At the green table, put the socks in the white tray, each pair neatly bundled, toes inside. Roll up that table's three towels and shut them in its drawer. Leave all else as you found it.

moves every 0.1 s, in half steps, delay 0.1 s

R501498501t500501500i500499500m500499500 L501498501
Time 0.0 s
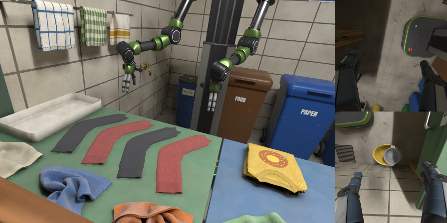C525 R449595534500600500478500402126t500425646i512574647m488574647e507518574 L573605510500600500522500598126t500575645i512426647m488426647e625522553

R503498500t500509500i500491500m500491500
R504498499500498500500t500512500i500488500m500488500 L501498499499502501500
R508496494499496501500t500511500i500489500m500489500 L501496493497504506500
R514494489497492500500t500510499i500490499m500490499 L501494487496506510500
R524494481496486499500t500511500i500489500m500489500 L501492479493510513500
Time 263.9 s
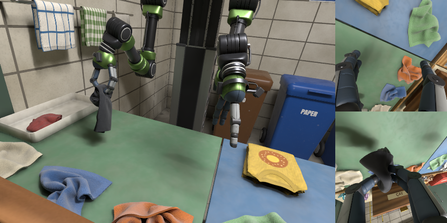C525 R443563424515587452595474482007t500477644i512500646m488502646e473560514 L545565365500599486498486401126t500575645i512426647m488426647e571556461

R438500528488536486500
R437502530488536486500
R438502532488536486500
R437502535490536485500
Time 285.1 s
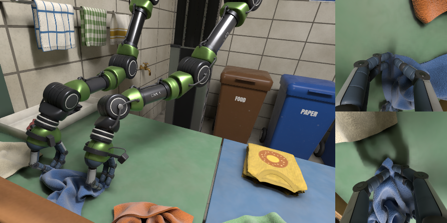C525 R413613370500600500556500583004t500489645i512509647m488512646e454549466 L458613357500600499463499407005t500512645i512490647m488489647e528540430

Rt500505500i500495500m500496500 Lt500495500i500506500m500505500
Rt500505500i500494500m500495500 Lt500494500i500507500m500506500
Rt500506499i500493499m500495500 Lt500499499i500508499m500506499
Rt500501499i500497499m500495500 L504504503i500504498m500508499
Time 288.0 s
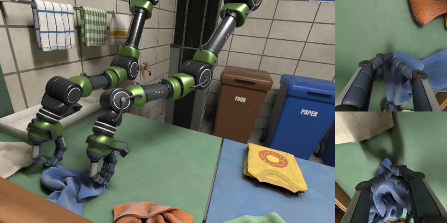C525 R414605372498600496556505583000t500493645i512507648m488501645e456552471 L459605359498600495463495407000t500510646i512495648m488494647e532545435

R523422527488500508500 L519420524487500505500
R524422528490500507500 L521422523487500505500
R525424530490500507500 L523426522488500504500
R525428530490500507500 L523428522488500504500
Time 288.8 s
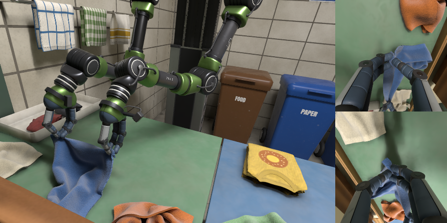C525 R421585380490599486555517582000t500493645i512507648m488501645e461557481 L465585364493598484464483408000t500510646i512495648m488494647e540552443

hold
hold
hold
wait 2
R505492504 L505492504
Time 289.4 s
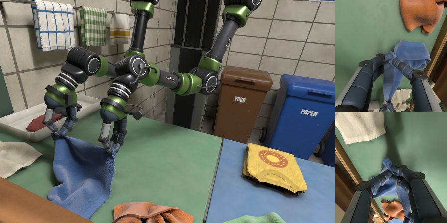C525 R421585380491598485555517582000t500493645i512507648m488501645e461557481 L465585364493598484464482409000t500510646i512495648m488494647e540552443

R509484509496500502500 L507484510498500501500
R517464520494500505500 L516464519495500503500
R525446532490500507500 L525444530488500504500
R535426542488500508500 L535426541485500506500
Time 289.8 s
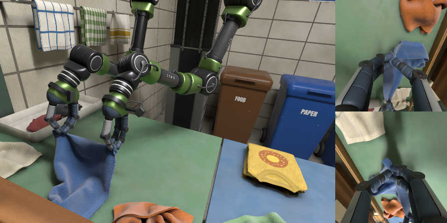C525 R423580382488598483555521581000t500493645i512507648m488501645e463558484 L466580366492598481464480409000t500510646i512495648m488494647e542553445

R541416549487500509500 L538416548483500506500
R542410550485500510500 L541410549483500506500
R543408552485500510500 L541408549483500506500
R543408552485500510500 L541408549485500506500
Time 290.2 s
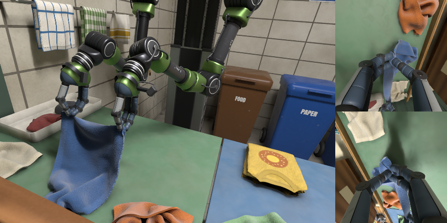C525 R429566389483595475553530579000t500493645i512507648m488501645e466560491 L472566374489595472465469412000t500510646i512495648m488494647e547557451

R543408552485500510500 L541410549485500506500
R541408553485500510500 L539408550483500506500
R540410551487500509500 L541410549483500506500
R539414550487500509500 L538414548483500506500
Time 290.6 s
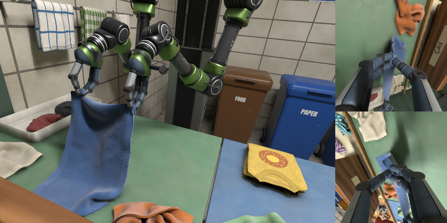C525 R435552397478592467551540576000t500493645i512507648m488501645e468561496 L479552381485592463466460415000t500510646i512495648m488495647e551558456

R536422544488500508500 L535422542485500506500
R529440535490500507500 L526440534
R519460524 L518458522492500502500
R509478513496500502500 L511478512
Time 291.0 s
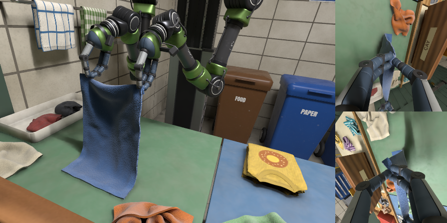C525 R440541403474589461549546574000t500493645i512507648m488501645e469561498 L483541387483589457467454418000t500510646i512495648m488495647e552559458

hold
hold
hold
R503498501
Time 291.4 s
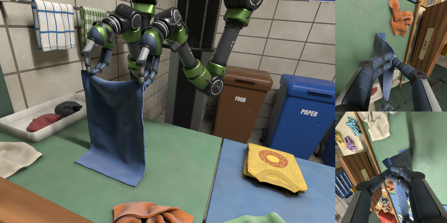C525 R440540404474588461549547573000t500493645i512507648m488501645e469561498 L484540387483588456467453418000t500510646i512495648m488495647e552559458

hold
hold
R505500504 L505500504502500499500
R507504510504500498500 L506504508504500500500
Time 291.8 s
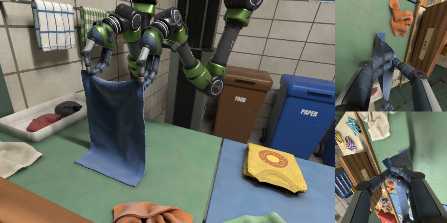C525 R440540404474588461549547573000t500493645i512507648m488501645e469561498 L484540387483588456467453418000t500510646i512495648m488495647e552559458

R516510519507500496500 L516510519508500498500
R525518530512500492500 L526518529512500496500
R537530546517500489500 L539530545519500493500
R549540560520500487500 L548542558524500490500
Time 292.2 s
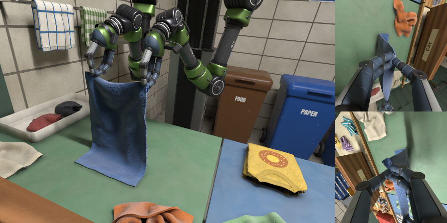C525 R444542408477591466551541576000t500493645i512507648m488501645e470562499 L487543391484591462466458416000t500510646i512495648m488495647e555560459

R556552570524500485500 L556552570526500489500
R557560576525500483500 L557562576528500488500
R556568579523500484500 L556568579526500489500
R555574580521500485500 L554574578522498491500
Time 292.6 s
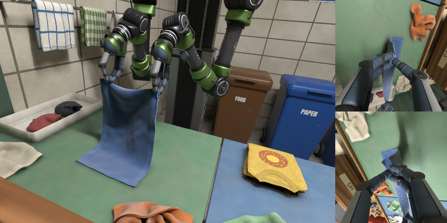C525 R453552419485596478554527580000t500493645i512507648m488501645e471562508 L496552403490596475464473411000t500510646i512495648m488494647e563562465

R552580579519500488500 L551578577520500492500
R547584577517500489500 L550584575519500493500
R546586575513500491500 L547586575517500494500
R543590575513500491500t500511495 L546590571515500494500
